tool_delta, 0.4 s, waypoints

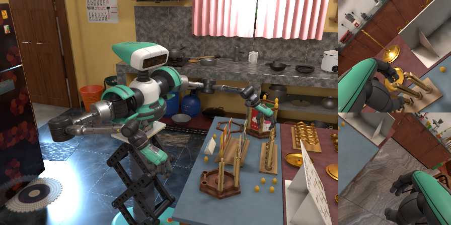R -51 700 989, 0 100 0, 95 0 -31, 34, tips 15 22 124, 24 71 125, 6 71 125, -10 40 66, -21 39 60. L 524 760 1509, 7 100 0, -92 6 38, 38, tips 15 -20 124, 23 -73 126, 7 -73 126, -10 -41 66, -22 -39 60. Base. Camera 1031, -1 40 92, 100 2 0

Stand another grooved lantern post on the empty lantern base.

R500500500500500500501t500500500i500500500r500500500l501500499 L416461515498499482501t500500500i500500500r500500500l500501499
